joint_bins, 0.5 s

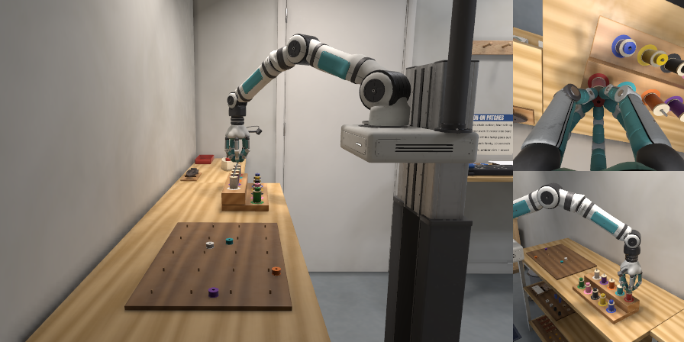R joints 48 59 62 0 59 -100, 522 -514 143, 0 0 -100, 61 79 0, 16, tips 0 -16 146, 15 -5 147, 10 13 146, -10 13 147, -15 -5 146. Torso joints 808. Base. Camera 455 1190 396, -1 -98 -18, -100 1 1

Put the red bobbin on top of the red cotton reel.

128 132 127 128 125 128 2 128 128 128 127 127 127 128 128 128 128 128 128 128 128 128 128 128 128 128
